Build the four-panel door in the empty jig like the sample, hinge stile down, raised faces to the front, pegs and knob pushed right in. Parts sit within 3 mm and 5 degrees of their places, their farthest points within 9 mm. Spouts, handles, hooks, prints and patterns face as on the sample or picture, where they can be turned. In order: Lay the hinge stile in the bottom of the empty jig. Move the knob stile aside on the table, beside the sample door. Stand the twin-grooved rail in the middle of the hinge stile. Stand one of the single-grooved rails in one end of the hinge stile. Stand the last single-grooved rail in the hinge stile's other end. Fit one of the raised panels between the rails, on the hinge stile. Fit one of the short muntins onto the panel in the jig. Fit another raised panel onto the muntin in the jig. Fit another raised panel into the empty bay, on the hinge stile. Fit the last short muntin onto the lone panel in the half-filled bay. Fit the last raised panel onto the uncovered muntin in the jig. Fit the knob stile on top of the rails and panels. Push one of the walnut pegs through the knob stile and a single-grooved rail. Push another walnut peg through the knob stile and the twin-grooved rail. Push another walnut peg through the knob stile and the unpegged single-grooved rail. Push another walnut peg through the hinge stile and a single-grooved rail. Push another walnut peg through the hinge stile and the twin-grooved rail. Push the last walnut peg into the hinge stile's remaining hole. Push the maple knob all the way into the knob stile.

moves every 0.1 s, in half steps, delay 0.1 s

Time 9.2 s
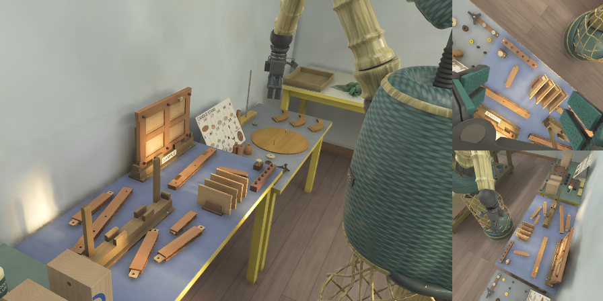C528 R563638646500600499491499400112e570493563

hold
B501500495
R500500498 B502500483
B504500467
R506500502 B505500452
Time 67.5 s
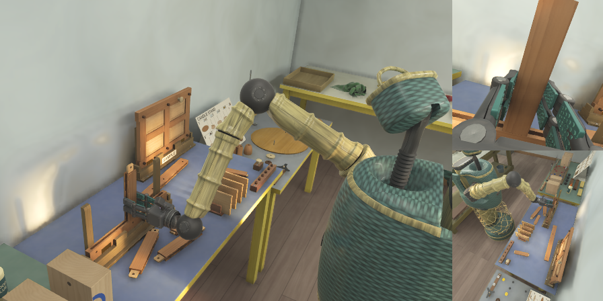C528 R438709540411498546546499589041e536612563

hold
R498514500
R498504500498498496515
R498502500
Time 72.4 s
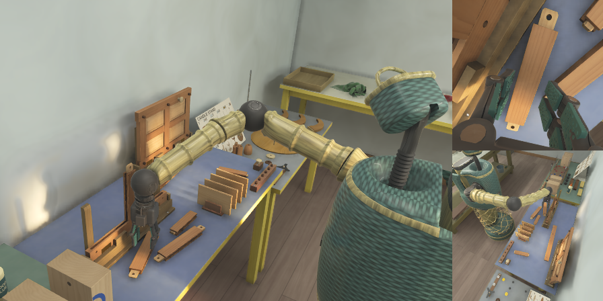C528 R451733520500600500599500485051e539643596

R500508500
R500516500
R500528500
R500538500
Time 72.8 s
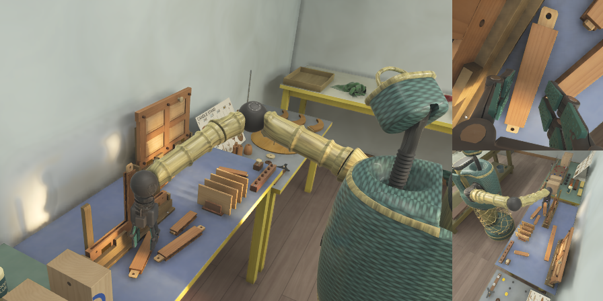C528 R451735520500600500599500485051e538644596

R500538500
R500530500
R502520500
R502512498
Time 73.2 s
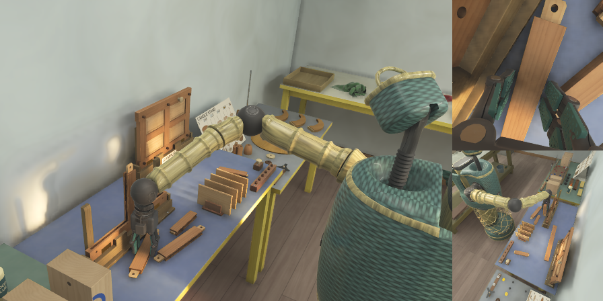C528 R451742520500600500599500485051e537648596

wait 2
R500500500
hold
R500500500500500500477
hold
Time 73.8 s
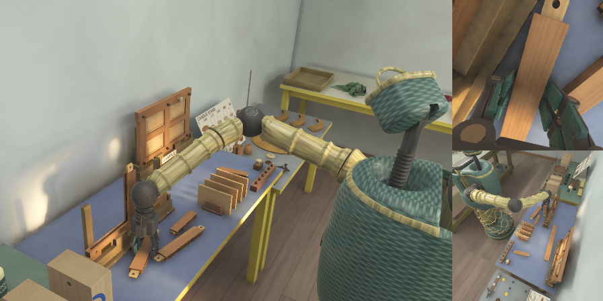C528 R452744520500600500599500485051e537649595

hold
hold
hold
hold
R500494500
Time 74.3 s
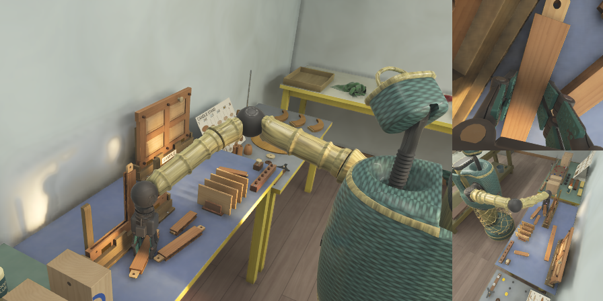C528 R452744520500600500599500485041e537649595

R500488500
R502474498500498502500
R506464496502496504500
R517462489507488512500
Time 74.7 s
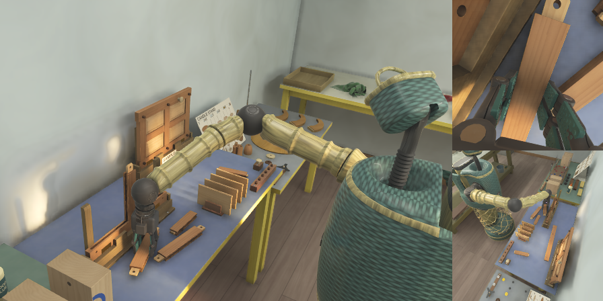C528 R452740520499600500599501486041e538647596

R525468483513482519500
R529468478515478523500
R525466475517476523500
R519462475517478523500e509448485
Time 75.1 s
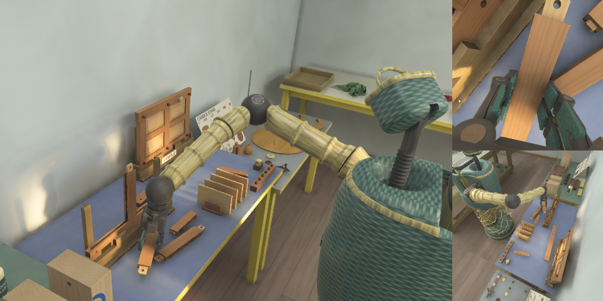C528 R457733516484598509599516501041e541637596

R511460475519478523500e505450478
R505458474521478521500
R501458474521478521500
R495458474523480521500
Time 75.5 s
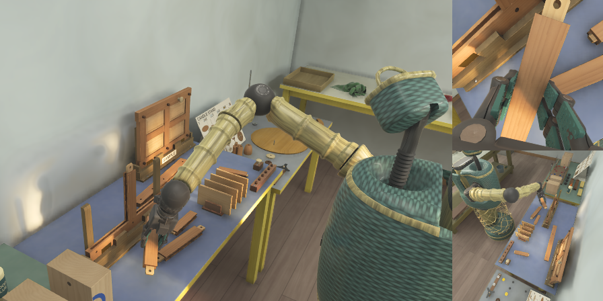C528 R459725510465592519593531521041e542625591

R489458477523480521500
R485458477525480521500
R481458477525482521500
R479460477527482519500
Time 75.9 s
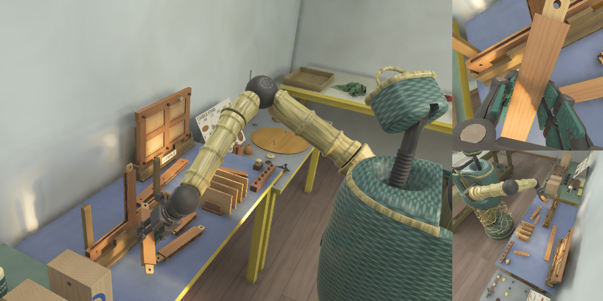C528 R456716506448581528582540541041e542614582

R475460479527482519500
R471462484529484518500
R471462484529484518500
R469464482529486518500
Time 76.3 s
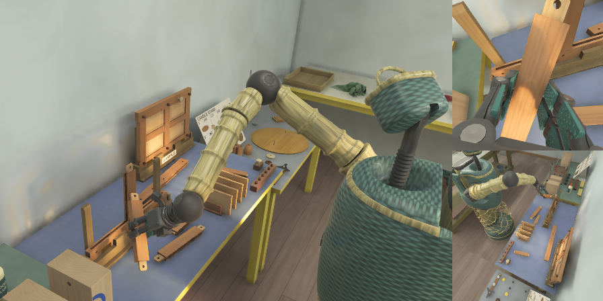C528 R450707501433566535570539559041e541606570

R467464484531488518500
R465466486531488516500
R463468486533488516500
R463470488533490516500e491496446
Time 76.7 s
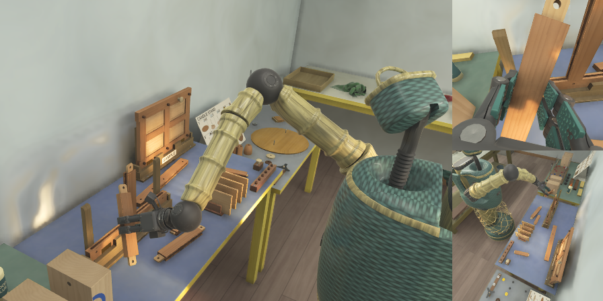C528 R443700498422548541559532574041e540601558

R461472490533490516500e482518469
R458474492533492516500e479528481
R458478494533494516500e475536483
R456482496533494518500e475540483
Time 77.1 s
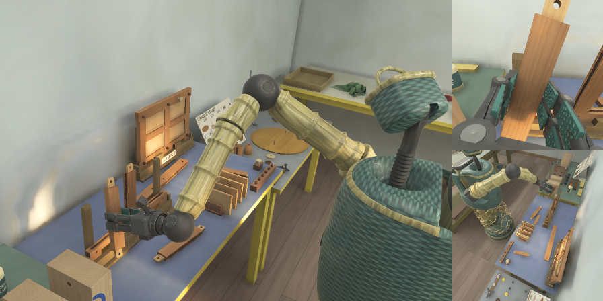C528 R434694496415527545550519584041e537604549

R454486500533496516500e473546489
R454498504533496514500e472554496
R456506510529498514500e472556498
R461512514519498509500e480544499
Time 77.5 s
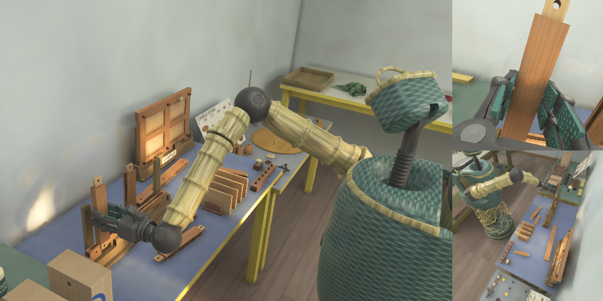C528 R423692496412506546546503588041e531614547

R467516516e488528499
R481512511502500502500
R490506507
R496502502
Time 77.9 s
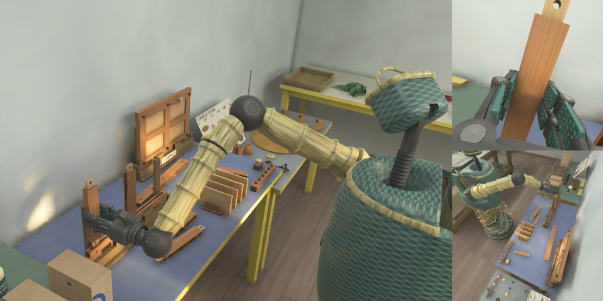C528 R417695499411500546546499589041e528621546

hold
hold
hold
R498504500e497512510
R496512500e493524518
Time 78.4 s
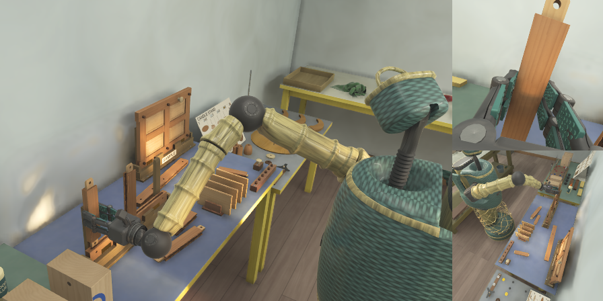C528 R417695499411500546546499589041e528621546

R498520502e491530521
R500522500e493530520
R502524500
R500528500
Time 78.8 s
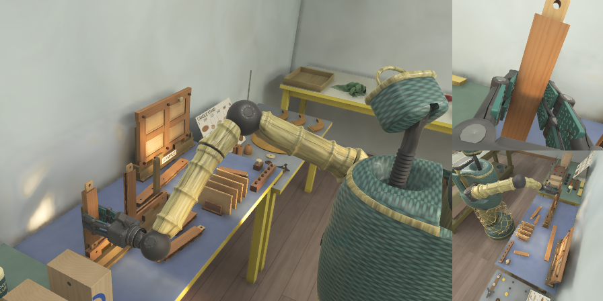C528 R416697499411499546546499589041e526627550

R498526500
hold
hold
R500518500
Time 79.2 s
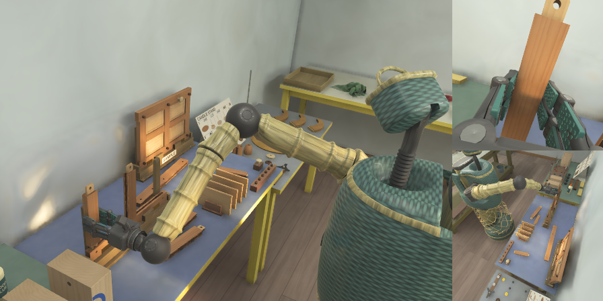C528 R417700499411499546546499589041e526629550

R498524500
R498534500
R500540500
R500538500
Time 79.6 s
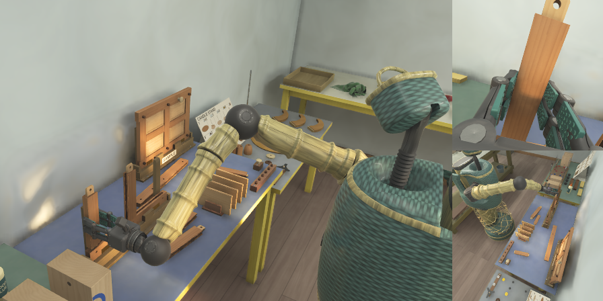C528 R416702499411499546546499589041e525631550

R498530500
hold
hold
R498516500
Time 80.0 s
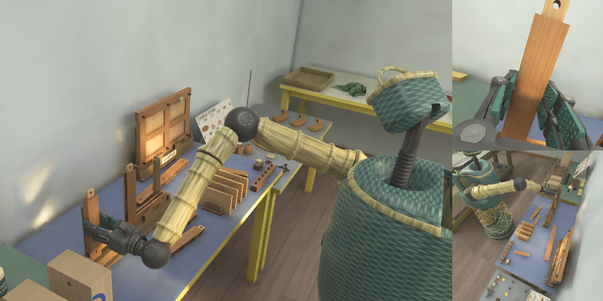C528 R417704499411498546546499589041e524632549

R498506500498498496514
R500502500
hold
hold
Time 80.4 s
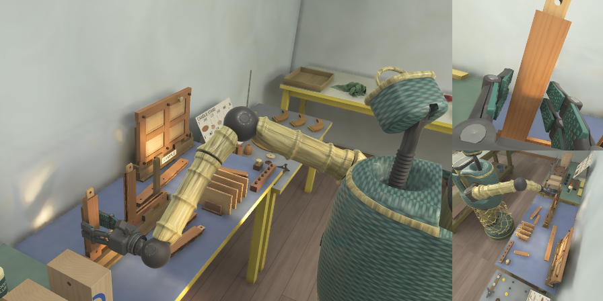C528 R416704499411500546546499589055e525632550

hold
hold
R504500498
R512500495
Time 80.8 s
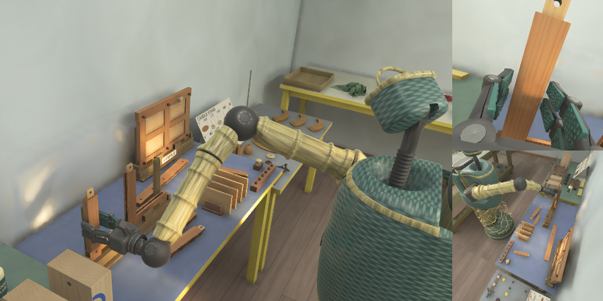C528 R416704499411500546546499589055e525631550

R525500487500500498500
R539500482502500494500e506480494
R547500483503500484500
R550504491507500474500
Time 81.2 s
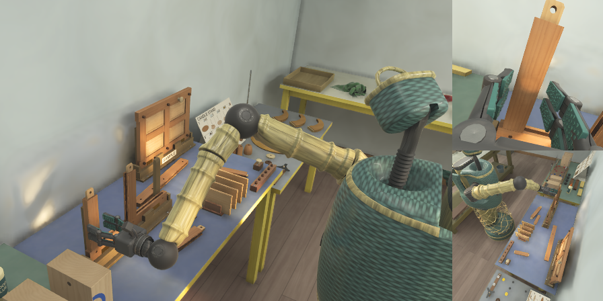C528 R423704496411503545545497589055e525629550

R550506503508500468500
R549508511508498466500
R549508515508496464500
R547508521508494464500
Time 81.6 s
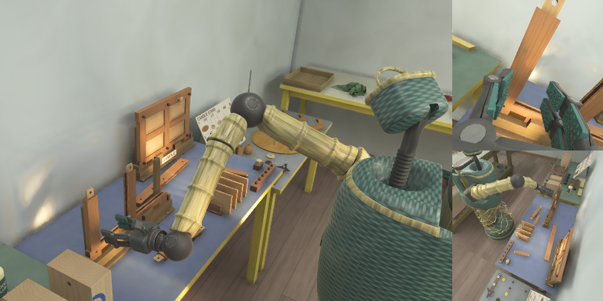C528 R434705497413521545541481589055e529621555

R545510526508492464500
R544512528508492464495
R542512528506492464500e530464538
R542510528506490464500
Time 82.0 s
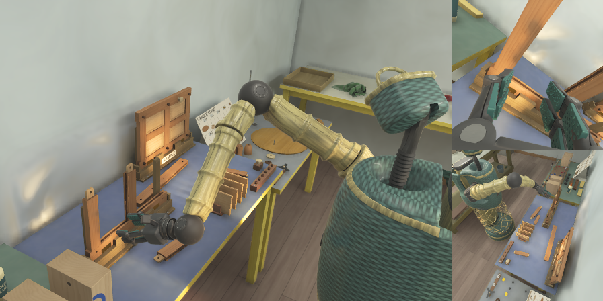C528 R444708503419541542529466589051e535613563

R542512530506488464500
R540512532504488466500
R540512534504486466500
R540512532504484466500
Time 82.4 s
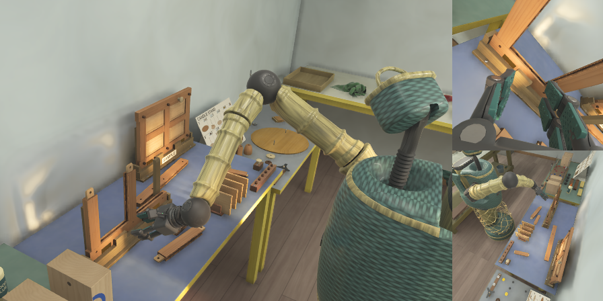C528 R453710510428559537510456589050e542607572

R538514532502484466500
R538514534502484466500
R538514534502484468500
R538516532500482468500
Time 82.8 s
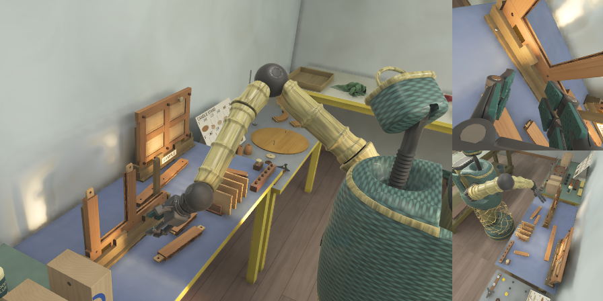C528 R462713517441575530487454588050e549603583

R536518532500480468500
R536518536500480468500
R536518534498480470500
R536518534496480470500
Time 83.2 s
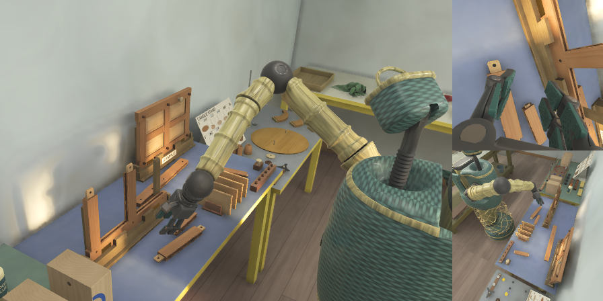C528 R470717524456587523464460584050e555603593

R534520534496478470500
R532522534494478470500
R532526532494476470500
R532528530494476472500
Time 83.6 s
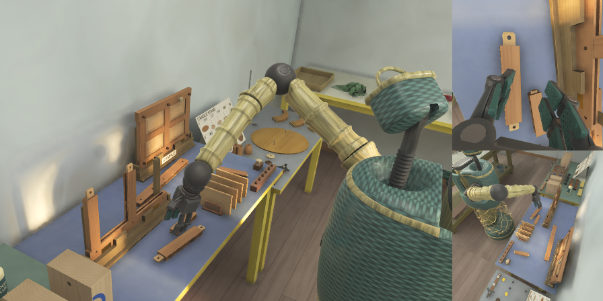C528 R477722532474595513443473578050e560608604

R530532528493476472500
R525532527491476472500
R521536521491478476500
R515534513491482480500
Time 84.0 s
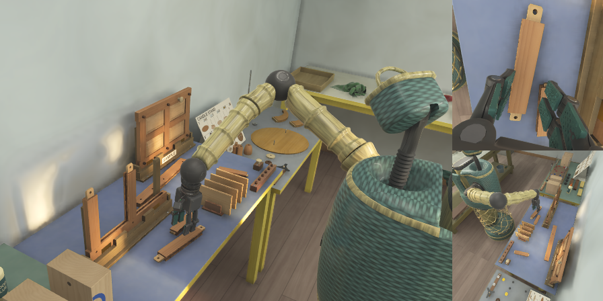C528 R484728538492600504426491566050e563617613

R508524506495488486500
R504514502498494492500
hold
hold
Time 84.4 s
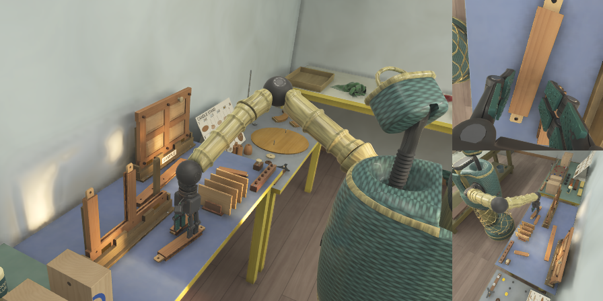C528 R485733539500600500420500560050e562624616

R500500500
hold
R500502500
R500506500
R500514500
R500528498
